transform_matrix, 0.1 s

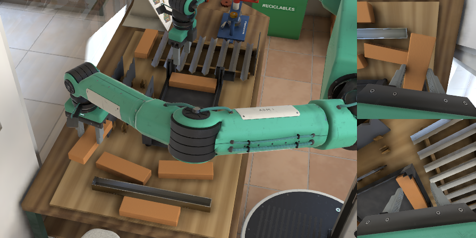R 604 -126 127, 0 0 -100, -18 -98 0, 66. L 742 310 129, 2 -1 -100, 99 -11 2, 50. Base. Camera 252 1129 1121, 19 -68 -71, -96 -29 2
right matrix: 0.983 -0.184 0.000 0.604 -0.184 -0.983 0.002 -0.126 -0.001 -0.002 -1.000 0.127; gripper: 0.066
left matrix: 0.110 0.994 0.022 0.742 0.994 -0.110 -0.005 0.310 -0.003 0.022 -1.000 0.129; gripper: 0.050
base: 0.000 0.000 0.000

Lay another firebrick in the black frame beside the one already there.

right matrix: 0.945 -0.327 0.008 0.625 -0.327 -0.945 0.001 -0.145 0.007 -0.004 -1.000 0.133
left matrix: 0.264 0.964 0.028 0.721 0.964 -0.264 -0.018 0.269 -0.010 0.032 -0.999 0.150; gripper: 0.040
